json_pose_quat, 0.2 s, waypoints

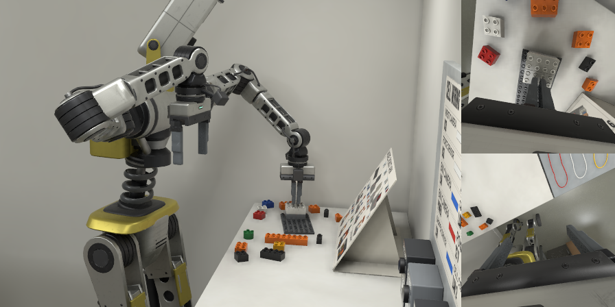R 270 -240 370, 0 0 -100, 0 -100 0, 110. L 282 499 71, -1 0 -100, 92 39 0, 4. Base. Camera 934 -1533 687, -39 89 -21, 91 40 1
{"right": {"position": [0.270, -0.240, 0.370], "rotation": [0.000, -1.000, 0.000, 0.000], "gripper": 0.110}, "left": {"position": [0.282, 0.499, 0.071], "rotation": [0.004, -0.550, -0.835, 0.000], "gripper": 0.004}, "base": [0.000, 0.000, 0.000]}

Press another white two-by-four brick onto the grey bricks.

{"left": {"position": [0.282, 0.499, 0.052], "rotation": [0.003, -0.554, -0.832, 0.000], "gripper": 0.007}, "base": [-0.001, 0.000, 0.000]}
